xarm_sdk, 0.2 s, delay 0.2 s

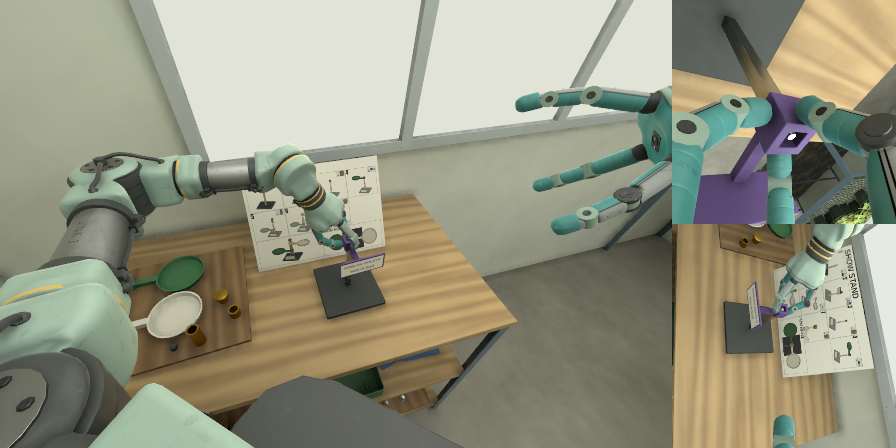R 465 -73 1353, -9 84 -54, 95 24 20, 142, tips 0 -82 147, 71 41 147, -71 41 147. L 533 213 1051, 30 -36 -88, 95 24 22, 26, tips 0 18 149, 15 -9 147, -22 -17 149. Base. Head 25 42. Camera 103 36 1521, 67 31 -67, 42 -91 0
right.set_servo_cartesian([465.0, -73.2, 1352.6, 159.8, -54.8, 120.6])
right.set_gripper_position(850)
right.move_thumb(0.0, -81.8, 146.7)
right.move_index(70.7, 40.8, 146.7)
right.move_middle(-70.7, 40.8, 146.7)
left.set_servo_cartesian([533.1, 212.9, 1050.7, 166.0, 24.3, 98.2])
left.set_gripper_position(156)
left.move_thumb(0.0, 17.7, 149.0)
left.move_index(15.1, -9.1, 146.6)
left.move_middle(-22.0, -17.0, 148.5)
base.move(0.0, 0.0, 0.0)
head.move(25.0, 41.9)

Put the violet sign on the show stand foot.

right.set_servo_cartesian([464.7, -73.0, 1352.5, 159.8, -54.8, 120.6])
left.set_servo_cartesian([533.5, 212.9, 1025.4, 166.0, 24.4, 98.2])
left.set_gripper_position(66)
left.move_thumb(0.0, 9.8, 146.0)
left.move_index(15.0, -8.7, 147.0)
left.move_middle(-14.9, -7.5, 145.2)
base.move(0.0, -0.2, 0.0)
head.move(25.2, 41.9)
